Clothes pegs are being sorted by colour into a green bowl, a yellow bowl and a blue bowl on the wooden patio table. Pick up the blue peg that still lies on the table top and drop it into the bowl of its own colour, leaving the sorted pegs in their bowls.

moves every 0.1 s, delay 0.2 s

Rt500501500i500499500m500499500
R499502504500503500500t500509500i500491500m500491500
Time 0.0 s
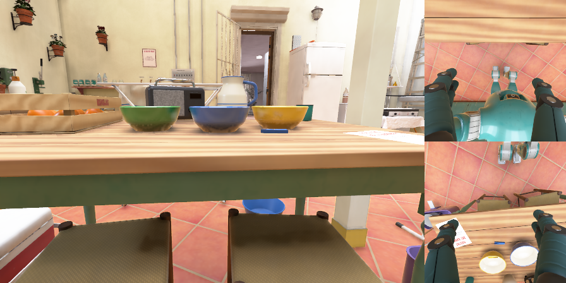C511 R551450314500600500400500497126t500425646i512574647m488574647e609424281 L467434310501600501600499504126t500575645i512426647m488426647e409412279

R498505511500506500500t500512500i500488500m500488500e497506509
R497509518500511500500t500507500i500498500m500498500e495508512
R497512524500515500500t500508502i500495501m500494501
R496514528500517500500t500499500i500497500m500497500
R496516530500518500500t500500499i500497499m500497499
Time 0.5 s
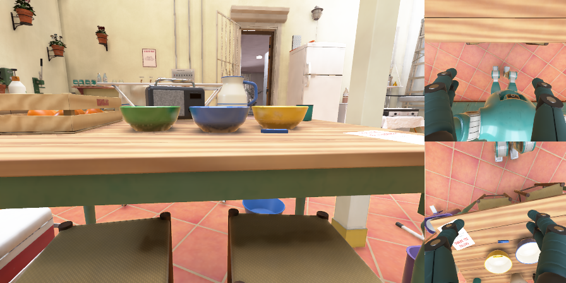C511 R550453320500600500400500509112t500436646i512566647m488565647e608426284 L467434310501600501600499504126t500575645i512426647m488426647e409412279

R496517530500519500500t500500499i500499499m500499499
R496517529500519500500t500513501i500491501m500491501
R495518529501519500500t500501500i500499500m500500499e488502511
R496519529501519500500t500509501i500492501m500492501e488501510
R496519528501519500500t500495499i500504499m500504499
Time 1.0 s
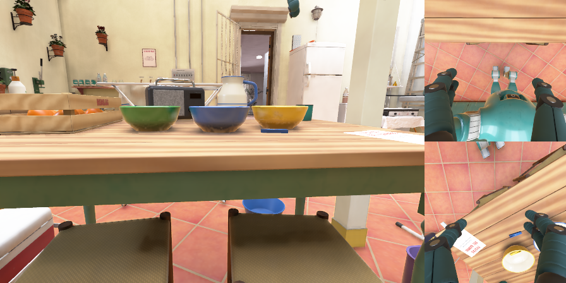C511 R548462336500600499410500543097t500443647i512558647m488557647e602428291 L467434310501600501600499504126t500575645i512426647m488426647e409412279

R496520527500519500500t500495499
R497521527500519500500
R497522526500519500500
R497524525501519500500
R497524524501519500500
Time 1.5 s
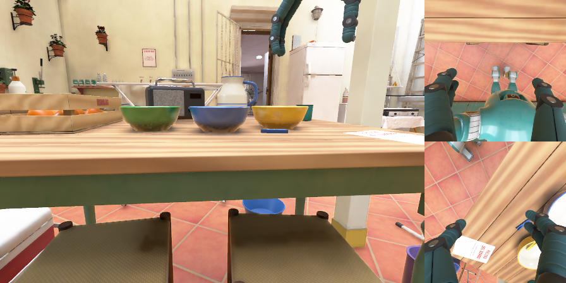C511 R545473352500600499432500573105t500438646i512560647m488560647e595431297 L467434310501600501600499504126t500575645i512426647m488426647e409412279

R497525524500519500500
R498526523500518500500
R498527521501519500500e487510511
R498528520501519500500e487510510
R498529518500519500500e488512509
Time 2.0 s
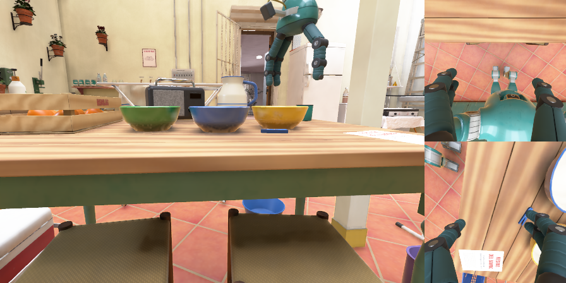C511 R544487365500600499463500593105t500438646i512561647m488560646e587437304 L467434310501600501600499504126t500575645i512426647m488426647e409412279

R499530517500519500500
R500528514500517500500
R500525511501515500500
R500519508501510500500
R500512504500504500500
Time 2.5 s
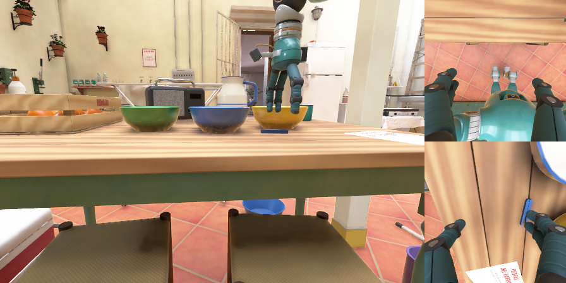C511 R543503374500600499497501600105t500438646i512561647m488560646e580445310 L467434310501600501600499504126t500575645i512426647m488426647e409412279

R499506502
hold
hold
R500500501m500501500
R497501504500501500500t500491500i500509500m500509500
R494502506t500490501i500512501m500511501
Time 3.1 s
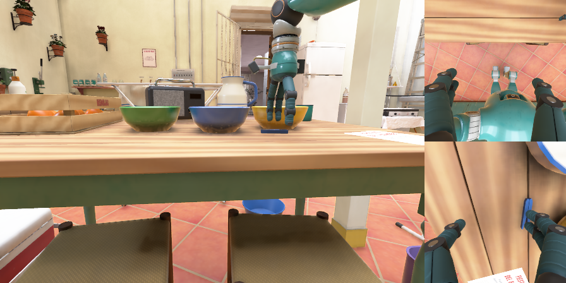C511 R543508376500600500503500600105t500438646i512561647m488560646e579448311 L467434310501600501600499504126t500575645i512426647m488426647e409412279

R495503505t500492500i500511500m500511500
R498503503501500500500t500495499
Rt500497499
hold
hold
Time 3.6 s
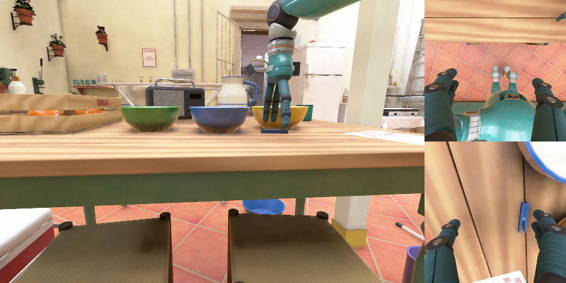C511 R541509378500600500504500600126t500427646i512574647m488574647e576450312 L467434310501600501600499504126t500575645i512426647m488426647e409412279

R500501501
R501502502500501500500
R501504502499502500500
R501505502
R500505502500501500500
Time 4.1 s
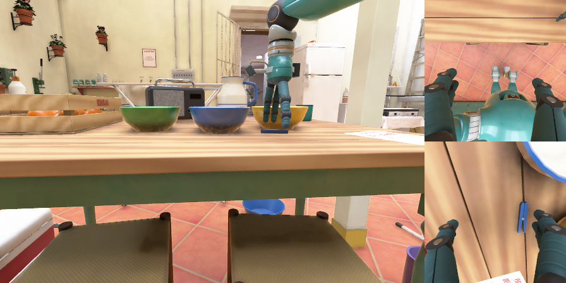C511 R542509379500600500505500600126t500425645i512574647m488574646e576450312 L467434310501600501600499504126t500575645i512426647m488426647e409412279

R500505502
R500505502
R500505502
R500505501
R500505500
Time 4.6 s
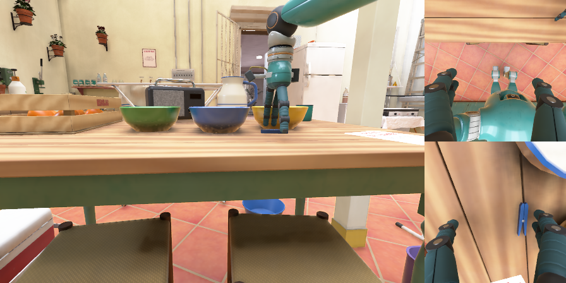C511 R542512380500600500506500600126t500425645i512574647m488574646e574452313 L467434310501600501600499504126t500575645i512426647m488426647e409412279

R500505500
R500504500
R500504500
R500504500
R500504500
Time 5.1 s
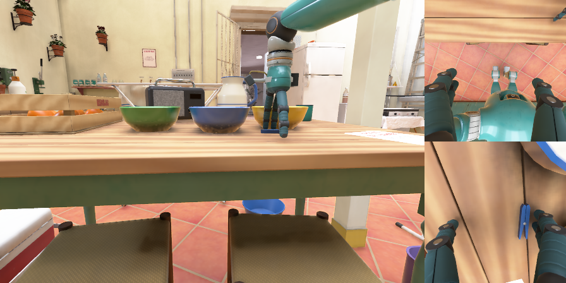C511 R542515380500600500506500600126t500425645i512574647m488574646e574454313 L467434310501600501600499504126t500575645i512426647m488426647e409412279

R500504500
R500504500
R500503500
R500504500
R500500500m500499500
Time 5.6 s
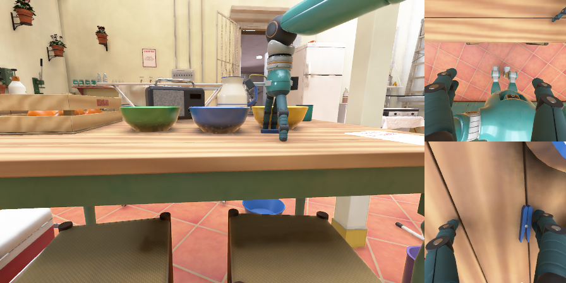C511 R542517380500600500506500600126t500425645i512574647m488574646e575455314 L467434310501600501600499504126t500575645i512426647m488426647e409412279

hold
Ri500499500
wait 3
R500499500
Rt500505500i500495500m500495500
R500499500t500513500i500487500m500487500
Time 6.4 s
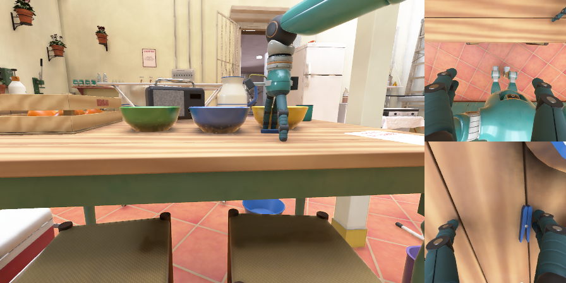C511 R542517380500600500506500600126t500425645i512574646m488574646e575455314 L467434310501600501600499504126t500575645i512426647m488426647e409412279

Rt500512500i500488500m500488500
Rt500510500i500489500m500488500
Rt500507500i500488500m500488500
Rt500505500i500488500m500488500
Rt500505500i500488500m500488500
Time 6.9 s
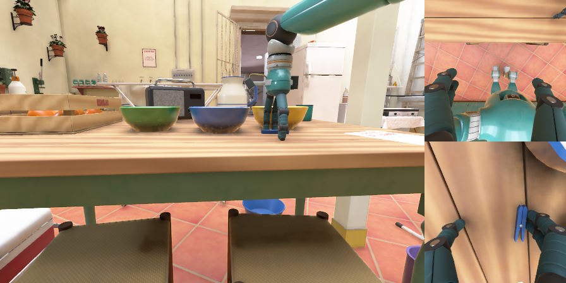C511 R542516380500600500506500600104t500439646i512560647m488560647e574455314 L467434310501600501600499504126t500575645i512426647m488426647e409412279

Rt500506500i500488500m500488500
Rt500507500i500488500m500488500
Rt500509500i500488500m500488500
Rt500509500i500488500m500488500
Rt500509500i500488500m500488500
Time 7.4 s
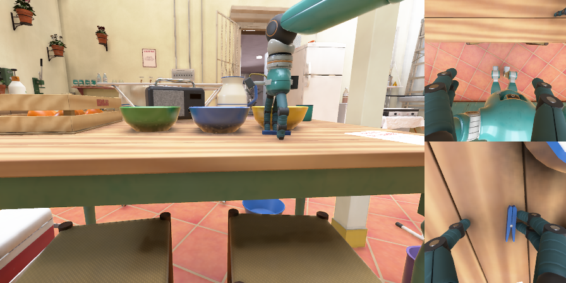C511 R542516380500600500506500600078t500448646i512543647m488543646e574454313 L467434310501600501600499504126t500575645i512426647m488426647e409412279

Rt500509500i500488500m500488500
Rt500511500i500488500m500488500
Rt500512500i500495500m500495500
Rt500512500i500495500m500495500
Rt500509500i500499500m500499500
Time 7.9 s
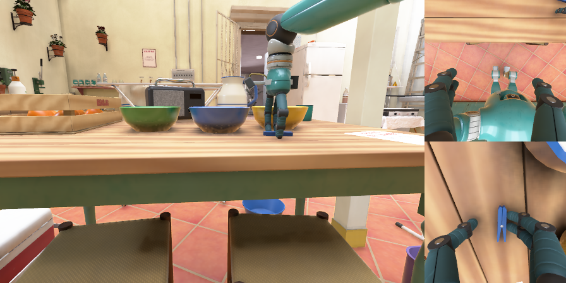C511 R542516380500600500506500600047t500462646i512526647m488526647e575454313 L467434310501600501600499504126t500575645i512426647m488426647e409412279

Rt500504499i500494499m500495499
Rt500507497i500492498m500492498
Rt500509497i500490498m500491498
Ri500493498
R500501500t500506499
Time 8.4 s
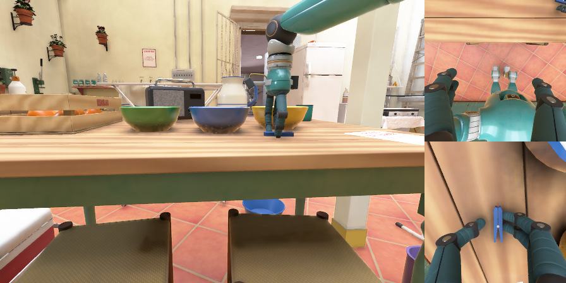C511 R542516380500600500506500600027t500475645i512519646m488519646e574455314 L467434310501600501600499504126t500575645i512426647m488426647e409412279

R500502500t500497502i500507502m500507502
hold
Rt500495502i500507502m500508502
R500501500t500496502i500506502m500506502
Rm500506502
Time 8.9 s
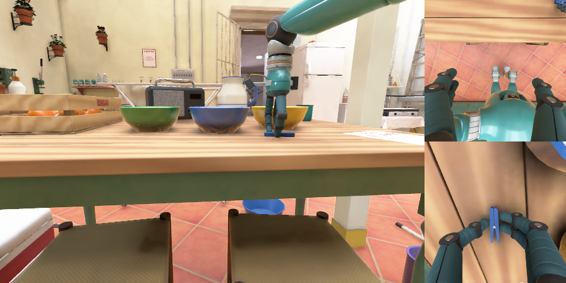C511 R542517380500600500506500600019t500480644i512517645m488517645e575455314 L467434310501600501600499504126t500575645i512426647m488426647e409412279

Ri500505501
Rt500498501
Rm500504501
Rt500505500i500496500m500496500
Rt500506500m500495500
Rt500507500i500495500
Rt500506500i500495500m500495500
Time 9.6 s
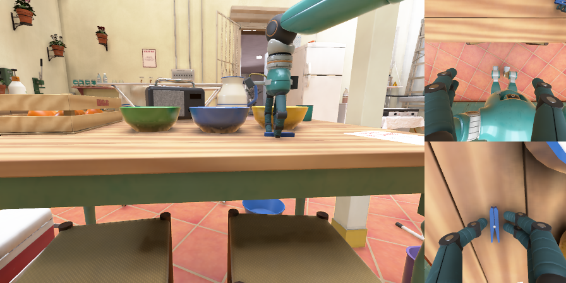C511 R542516380500600500506500600027t500478646i512522647m488521647e575454314 L467434310501600501600499504126t500575645i512426647m488426647e409412279

Rt500507499i500495500m500495500
Rt500507499i500495500m500495500
Rt500502500i500494500m500497500
Rt500504498i500497499m500497499
Rt500508496i500495497m500494497
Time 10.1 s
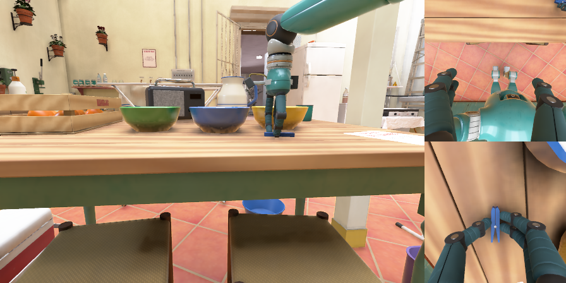C511 R542516380500600500506500600012t500485646i512515647m488514647e574455314 L467434310501600501600499504126t500575645i512426647m488426647e409412279

Rt500513494i500492496m500492496
Rt500512495m500492497
hold
hold
R500496500
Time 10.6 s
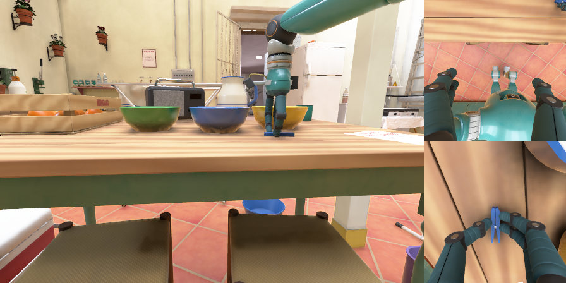C511 R542516380500600500506500600010t500486645i512514646m488514646e574455314 L467434310501600501600499504126t500575645i512426647m488426647e409412279

R500489501
R498476502503500501500
R495466502506500503500
R490458504508500504500
R482454508509500504500e495478495
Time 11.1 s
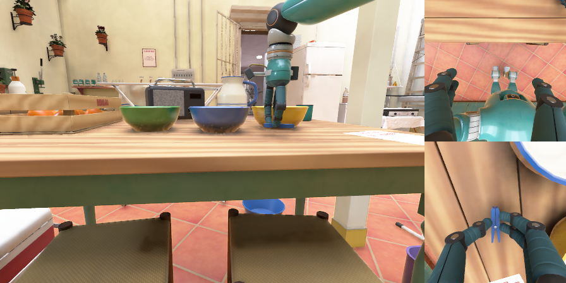C511 R541509381499600503506497600010t500486645i512514646m488514646e575452313 L467434310501600501600499504126t500575645i512426647m488426647e409412279

R473458513509500504500e482481498
R465466517509500504500e472488501
R458479521510500504500
R456492522510500504500
R460506521509500504500
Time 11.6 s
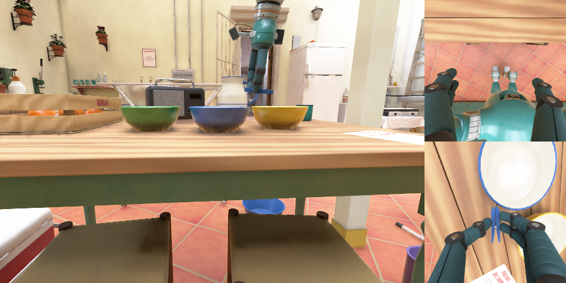C511 R527487388491598520507481598010t500486645i512514646m488514646e569442311 L467434310501600501600499504126t500575645i512426647m488426647e409412279

R468516518508500504500
R480518512506500503500
R491515506
R498509502502500501500
hold
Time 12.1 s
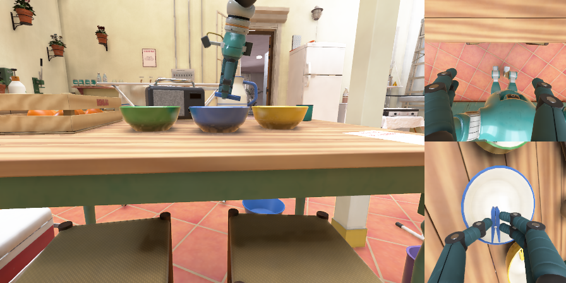C511 R510492397485593533509468594010t500486645i512514646m488514646e555448313 L467434310501600501600499504126t500575645i512426647m488426647e409412279

R501500500
hold
R499500500
R500501501
R499506506501500500500
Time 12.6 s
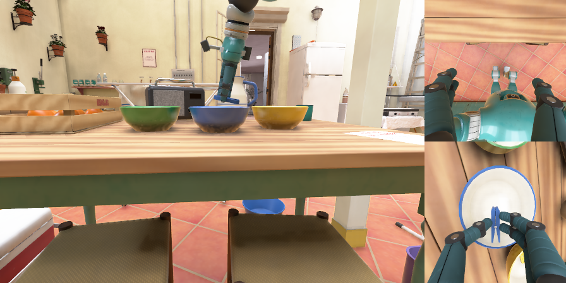C511 R509494397484593534509467594010t500486645i512514646m488514646e556449314 L467434310501600501600499504126t500575645i512426647m488426647e409412279

R497512511503500501500
R495519515504500501500
R494525517505500501500
R495530516505500502500t500510496m500491496
R496530513505500502500e497516502
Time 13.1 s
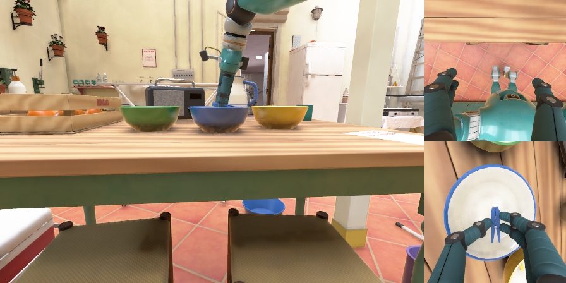C511 R508500403483591538509463592010t500486645i512514646m488514646e553453314 L467434310501600501600499504126t500575645i512426647m488426647e409412279

R497522508504500501500
R498513503503500501500
R500506501
hold
hold
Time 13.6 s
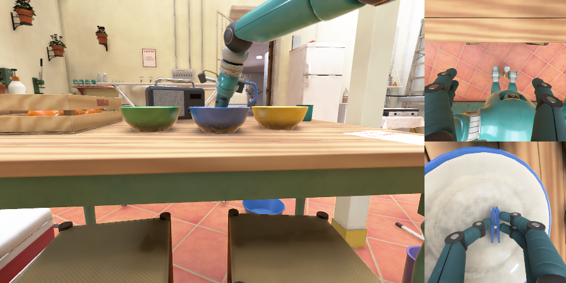C511 R506512408481588545510457589010t500486645i512514646m488513646e551460316 L467434310501600501600499504126t500575645i512426647m488426647e409412279

hold
Rt500505498i500496499m500496499
Rt500499500i500499500m500499500
Rt500499500i500502500m500501500
Rt500498500i500503500m500503500
Rt500497500i500504500m500504500
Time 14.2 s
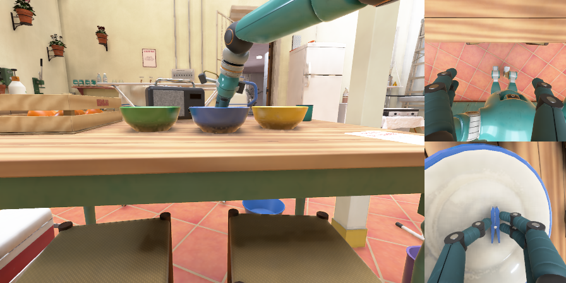C511 R506512408481587545510457589012t500485646i512515647m488514646e551461316 L467434310501600501600499504126t500575645i512426647m488426647e409412279

Rt500495500i500505500m500505500
Ri500503500
Rt500497500
hold
hold
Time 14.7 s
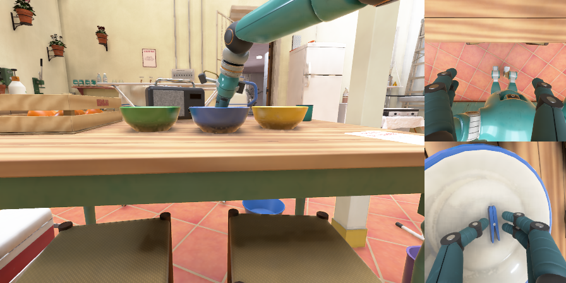C511 R506512408481587545510457589023t500479646i512520647m488520646e551461316 L467434310501600501600499504126t500575645i512426647m488426647e409412279

R500495499
R501487497
R503474494
R505460489
R505452485t500492500i500508500m500508500
R506453483t500489500i500512500m500511500e517467492
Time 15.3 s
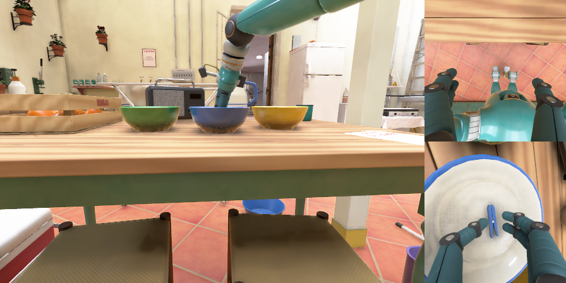C511 R507506407481587545510457589024t500479646i512520647m488520646e554457315 L467434310501600501600499504126t500575645i512426647m488426647e409412279

R506462484i500510500
R505473486
R503486491
Rm500501500
R500499500
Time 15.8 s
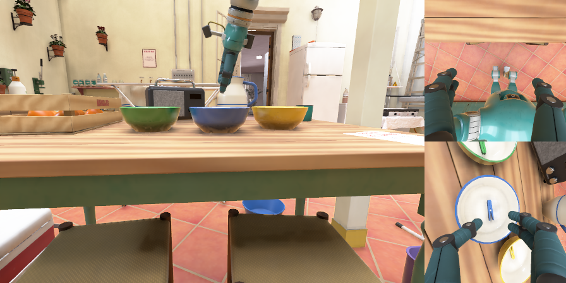C511 R510484398481587545511456589045t500468646i512531647m488530646e564442312 L467434310501600501600499504126t500575645i512426647m488426647e409413279

hold
R500500500
hold
hold
hold
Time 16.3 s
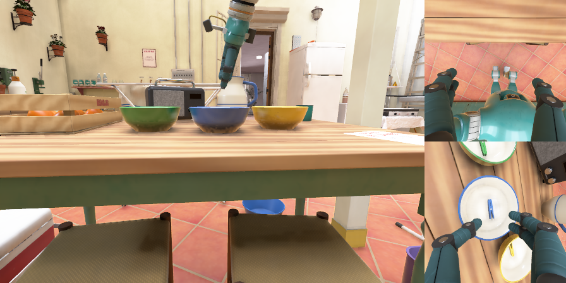C511 R510483397481587545511457590046t500468646i512531647m488531646e564441311 L467434310501600501600499504126t500575645i512426647m488426647e409412279

hold
hold
hold
hold
hold
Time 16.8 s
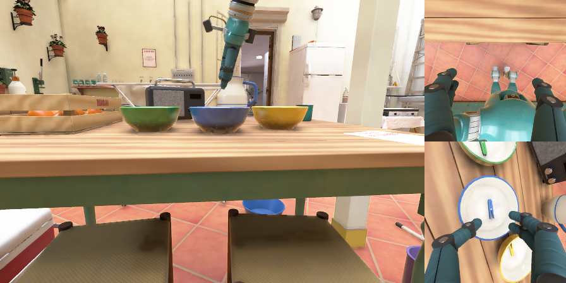C511 R510483397481587545511457590046t500468646i512531647m488531646e564441311 L467434310501600501600499504126t500575645i512426647m488426647e409412279

done
